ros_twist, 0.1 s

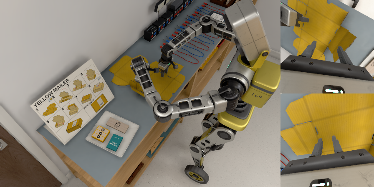R 472 -10 57, 1 0 -100, 8 100 0, 31. L 501 187 170, -2 -33 -94, -17 93 -32, 70. Base. Camera 70 925 1184, 32 -50 -80, -85 -53 0

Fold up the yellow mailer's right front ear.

right_twist: {linear: {x: -0.140, y: -0.173, z: 0.022}, angular: {x: -0.08, y: 0.01, z: 0.02}}
right_gripper: {position: 0.006}
left_twist: {linear: {x: -0.009, y: -0.051, z: -0.013}, angular: {x: 0.06, y: 0.21, z: 0.65}}
left_gripper: {position: 0.070}
cmd_vel: {linear: {x: 0.000, y: 0.000}, angular: {z: 0.00}}
